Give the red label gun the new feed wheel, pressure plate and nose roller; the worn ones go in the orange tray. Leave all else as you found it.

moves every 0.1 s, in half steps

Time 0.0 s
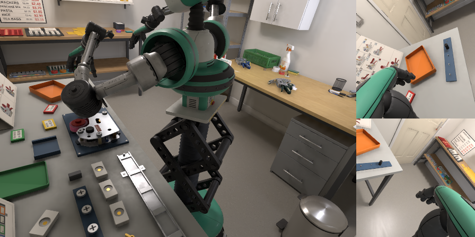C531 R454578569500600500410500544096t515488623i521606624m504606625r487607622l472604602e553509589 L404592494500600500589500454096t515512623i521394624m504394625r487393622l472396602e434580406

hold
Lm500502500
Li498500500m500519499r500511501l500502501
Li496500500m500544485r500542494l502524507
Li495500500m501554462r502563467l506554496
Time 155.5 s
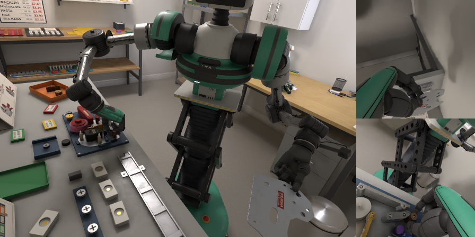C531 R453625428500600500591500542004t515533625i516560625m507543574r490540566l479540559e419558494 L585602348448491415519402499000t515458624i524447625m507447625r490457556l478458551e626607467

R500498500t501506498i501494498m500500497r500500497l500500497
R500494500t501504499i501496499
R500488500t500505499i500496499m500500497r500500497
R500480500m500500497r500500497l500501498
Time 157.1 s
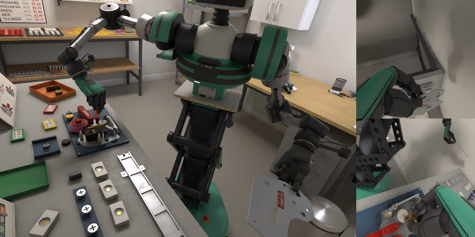C531 R432611448500600500593500463002t515534624i516559625m507545566r490542559l478541554e427534529 L585602348448491415519402499000t515458624i524447625m507447625r490457556l478458551e626607467

R438500559500558500500t501507498i501494498
R438500557498560500500i501492498m500500499r500500499l500500499
R438500557500560502500t501509498m500500498r500501498l500501498
R438498559500560502500t500505499i501495499
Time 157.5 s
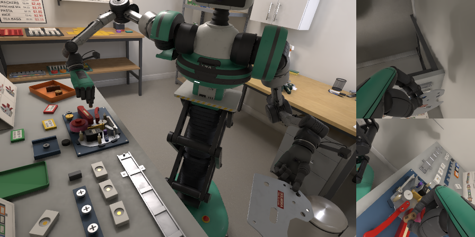C531 R418612461500600500566500425001t515535624i516558625m507545565r490542558l478541552e436527541 L585602348448491415519402499000t515458624i524447625m507447625r490457556l478458551e626607467

R438498559500560500500l501500500
R438498559500560500500t500504499m500500501r500500501
R438500557500558500500l500499501
R438500557500558502500r500499501l500499501
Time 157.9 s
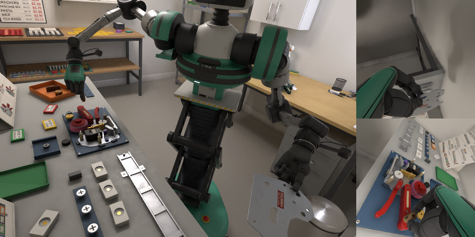C531 R405612472501600500529500404002t515535624i516558626m507545566r490542558l478541553e444523548 L585602348448491415519402499000t515458624i524447625m507447625r490457556l478458551e626607467

R438500557500560502500m499499501r500499501
R440498559500560502500e532496525
R440498559498560500500
R440498557498560500500e524496516
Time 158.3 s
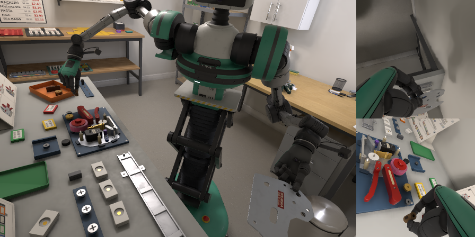C531 R394612482500600499492499400002t515535624i516558626m506544566r490541559l478540553e451522552 L585602348448491415519402499000t515458624i524447625m507447625r490457556l478458551e626607467

R440500557500558500500e519494511
R440498557502558502500t500505498i501494498
R438498557502560502500t500507498i501493497m500501499r499501499l500501500
R438498557500560502500t500508498i501492497m500501498l500501499e501480492
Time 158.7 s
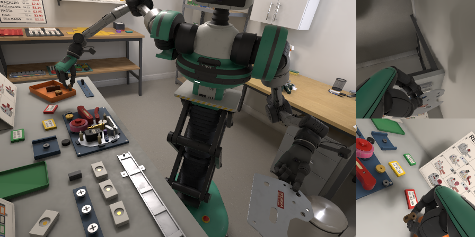C531 R382612494500600500452500412001t515534624i516558625m506544566r490542559l478540553e453519553 L585602348448491415519402499000t515458624i524447625m507447625r490457556l478458551e626607468

R438496557500558502500t501509497i501492497r500501498
R438496557500558502500t501510497i501491497m500500498r500501498l500501498
R437496555500560502500t501511497i501490497e477462464
R437496553500560502500t501510497e469462453
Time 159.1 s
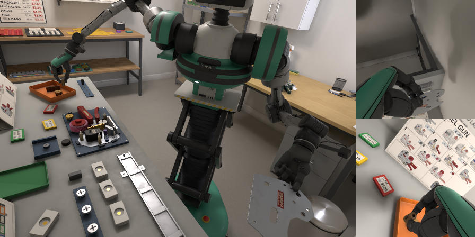C531 R369612506500600499420500440001t515535624i516558625m506545564r490543557l478542551e451514548 L585602348448491415519402499000t515458624i524447625m507447625r490457556l478458551e626607467

R437494553500558502500r500500499e465460442
R439496551500558502500e457460426
R449506541502554502500e449464411
R464518525500548502500
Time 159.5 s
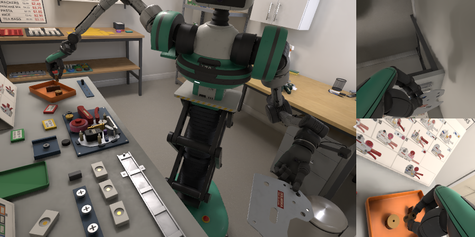C531 R357613517500600499402500481001t515535624i516558625m506545563r490543556l478542551e442506535 L585602349448491415519402499000t515458624i524447625m507447625r490457556l478458551e626607467

R482518511500530502500
R495510503
Rt501508498i502491497m500501499
R502500500502500500500t501504499i501495498
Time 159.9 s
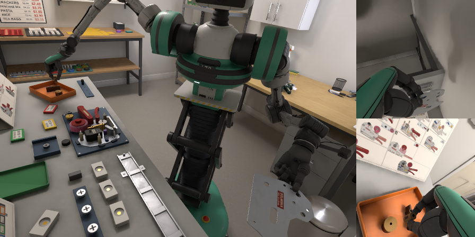C531 R356615518500600499400500491001t515535624i516558625m506545563r490543556l478542551e437505527 L585602348448491415519402499000t515458624i524447625m507447625r490457556l478458551e626607467

Rt500503499i500496499m500500501r500500501l501499501
R500500500t500504499i500496499m500499503r500499502l501499502
R500504500r500499503
R504520501
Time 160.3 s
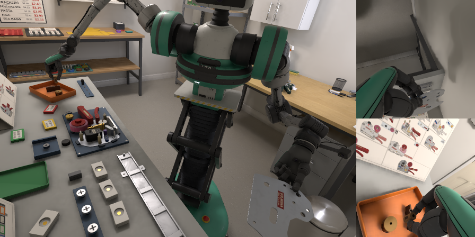C531 R356616518500600500400500491002t515534624i516558625m506544565r490542558l479541553e437505526 L585602348448491415519402499000t515458624i524447625m507447625r490457556l478458551e626607467

R506540499 Lt507458473
R506550499
R504546499
R502536500
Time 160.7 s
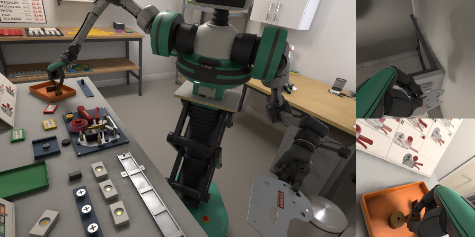C531 R357625518500600500400500491002t515534624i516558625m506544566r490542559l479541553e433509525 L585602348448491415519402499000t516458624i524447625m507447625r490457556l478458551e626607467

R502526500
R502514500
Rt501506498i501494498m500500501l500500501
Rt500503499i500498499
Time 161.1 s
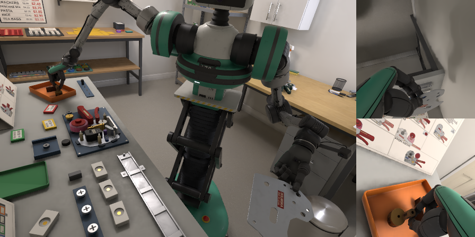C531 R357628518500600500400500491000t516539623i517553624m506544566r490542559l478541553e432512524 L585602348448491415519402499000t516458624i524447625m507447625r490457556l478458551e626607467

Rt500503499i500498499
Rt499497502i499505502m500499505r500499504l500499504
Rt500494502i499507502
Rt500490501i499510501m500500503
R500500500t500490500i499510500m500500502r500500502l500500502
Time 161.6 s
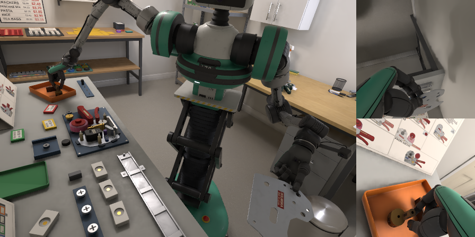C531 R357628518500600500400500491003t515534625i516560625m506544571r490541563l478540557e432511524 L585602348448491415519402499000t516458624i524447625m507447625r490457556l478458551e626607467

Rm500500502r500500502
Rt500496500m500500502r500500502
Rm500500502
Rr500499501l501499501
R500498500
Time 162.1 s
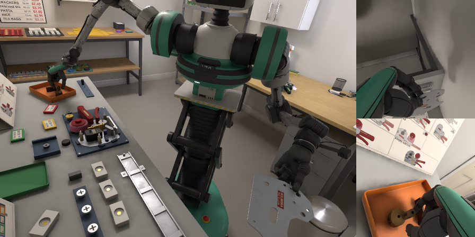C531 R357628518500600500400500491014t515527624i515567625m506543574r490541565l478540559e432512524 L585602348448491415519402499000t516458624i524447625m507447625r490457556l478458551e626607467

R500492500
R500486500
R501486494
R504490488
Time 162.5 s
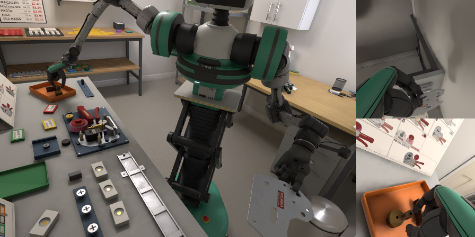C531 R357626518500600500400500491014t515527624i515567625m506543574r490540566l479539560e433510524 L585602348448491415519402499000t516458624i524447625m507447625r490457556l478458551e626607467

R504494485
R504498485e495492479
Re496494485
R501500496
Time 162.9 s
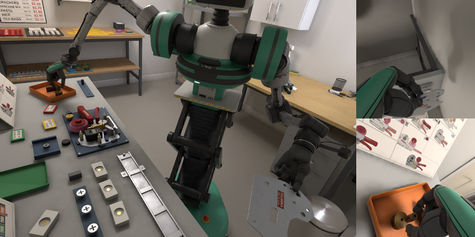C531 R358625515500600500400500491014t515527624i515567625m506543574r490540566l479539560e432508520 L585602348448491415519402499000t516458624i524447625m507447625r490457556l478458551e626607467

hold
hold
Rt500503500i500497500
Rt500505500i500495500
Rt500505500i500495500
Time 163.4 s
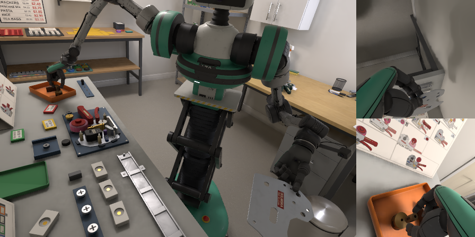C531 R358625515500600500400500491010t515529624i515565625m506543574r490540566l479539560e432508520 L585602348448491415519402499000t516458624i524447625m507447625r490457556l478458551e626607467

Rt500505500i500495500
Rt500504500i501495500
Ri500497500
Rt501504499i501495499m500500499l500500499
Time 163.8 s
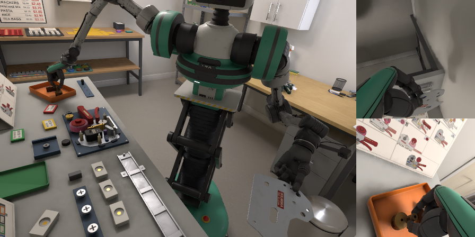C531 R358625515500600500400500491004t515533625i516560626m506543574r490540566l479539560e432508520 L585602348448491415519402499000t516458624i524447625m507447625r490457556l478458551e626607467

Rt501508497i501492497m500500497r500500497l500500498
Rt501511496i502489496l501500497
R500496500m500500497r500500497
R498492500t501511497i502490497m500500497r500500497l501501497
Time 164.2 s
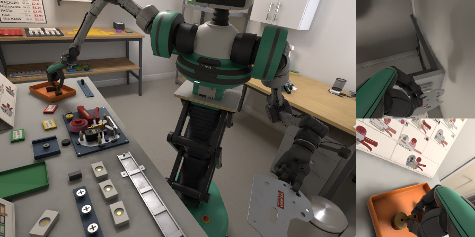C531 R358625515500600500400500491002t515534624i516558625m506544571r490540563l479539557e432508520 L585602348448491415519402499000t516458624i524447625m507447625r490457556l478458551e626607467

R485490494m500500497r500500497
R470490483m500500497r500500497l500500498
R459498477m500500497r500500497l500500498
R457508477
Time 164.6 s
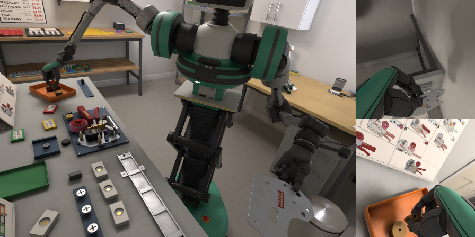C531 R353624513500600500400500491002t515535624i517559625m507544567r490540559l479540554e430510519 L585602348448491415519402499000t516458624i524447625m507447625r490457556l478458551e626607467

R470522485i501489496m500500497r500501498l500501498
R487530494
R498528500
R500522500t502511497m500501498r499501499l500501499
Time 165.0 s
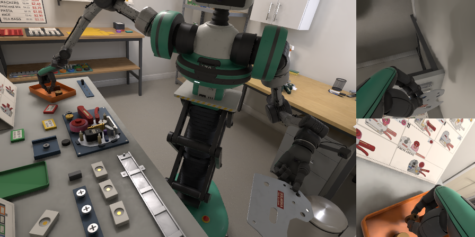C531 R349629511501600500400501492002t515534624i516558625m507544564r490541557l479540552e427515518 L585602348448491415519402499000t516458624i524447625m507447625r490457556l478458551e626607467

R500512500
hold
Rr500502499
hold
Rt501509498i501492498r500501500
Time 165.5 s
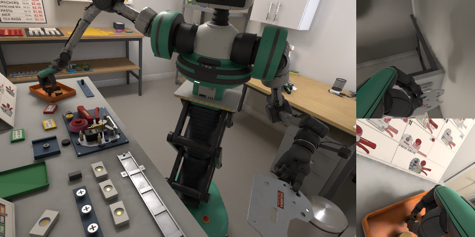C531 R349631511500600500400500492002t515534624i516558625m507545563r490543556l478541551e426517517 L585602348448491415519402499000t516458624i524447625m507447625r490457556l478458551e626607467

Rt500503499i500497499r500499500
Rt500499500i500501500
Rt500498500r500499500
Rt500498500i500502500
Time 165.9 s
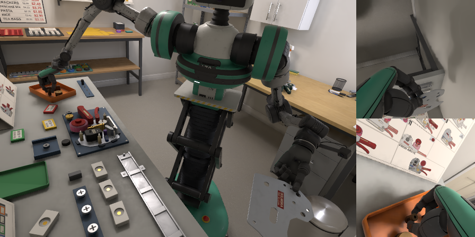C531 R349631511500600500400500492005t515533625i516560625m507545563r490542556l478541551e426516517 L585602348448491415519402499000t516458624i524447625m507447625r490457556l478458551e626607467

Rt501498500i500502500
Rt500496500i499505500m500500502r500500502l500499501
Rt500496500l501498503
Ri500504500m500499507r500499506l501498505
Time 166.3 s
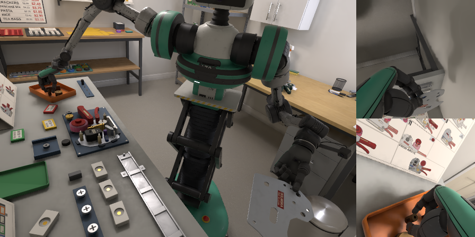C531 R349631511500600500400500492011t515529625i515564625m507545564r490541558l478540553e426516517 L585602348448491415519402499000t516458624i524447625m507447625r490457556l478458551e626607467

Ri500502500m500499504r500499504
Rm500499506
Rm499500505r500500502l500500502 Lt505458473i495520490
R500498500m499500505
